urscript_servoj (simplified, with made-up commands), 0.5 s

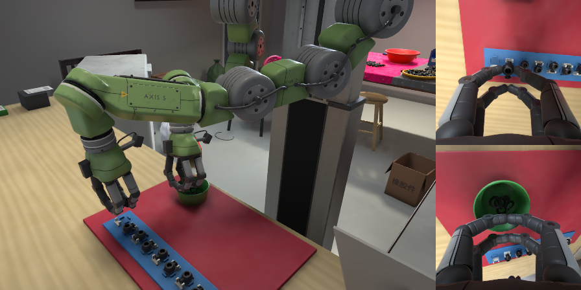R joints -18 -38 68 82 147 122 70, 417 -47 53, 16 22 -96, 2 97 22, 0, tips 19 -7 131, 18 5 131, -18 5 130, -18 -5 130. L joints -25 43 25 35 55 -138 -9, 589 -52 97, -11 0 -99, -6 100 0, 16, tips 18 15 147, 18 -17 146, -18 -7 143, -18 6 143. Torso joints 689. Base. Camera 808 474 508, -62 -64 -45, -72 70 0
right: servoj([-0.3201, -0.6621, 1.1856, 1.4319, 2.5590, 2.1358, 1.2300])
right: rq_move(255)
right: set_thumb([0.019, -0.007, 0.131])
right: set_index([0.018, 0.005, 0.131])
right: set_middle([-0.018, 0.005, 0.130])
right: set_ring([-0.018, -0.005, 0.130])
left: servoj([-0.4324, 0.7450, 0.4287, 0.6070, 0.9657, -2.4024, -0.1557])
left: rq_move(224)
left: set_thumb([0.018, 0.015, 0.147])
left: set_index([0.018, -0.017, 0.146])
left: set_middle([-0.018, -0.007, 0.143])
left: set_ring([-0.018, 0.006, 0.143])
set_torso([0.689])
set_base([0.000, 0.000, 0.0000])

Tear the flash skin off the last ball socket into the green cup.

right: servoj([-0.3182, -0.6618, 1.1859, 1.4302, 2.5607, 2.1363, 1.2281])
right: set_thumb([0.018, 0.008, 0.120])
right: set_index([0.018, -0.017, 0.114])
right: set_middle([-0.018, -0.017, 0.114])
right: set_ring([-0.018, 0.017, 0.114])
left: servoj([-0.4356, 0.7333, 0.4322, 0.6215, 0.9556, -2.3980, -0.1660])
left: rq_move(254)
left: set_thumb([0.018, 0.003, 0.142])
left: set_index([0.016, 0.001, 0.139])
left: set_middle([-0.018, -0.001, 0.140])
left: set_ring([-0.018, 0.000, 0.140])
set_base([0.000, 0.000, 0.0001])
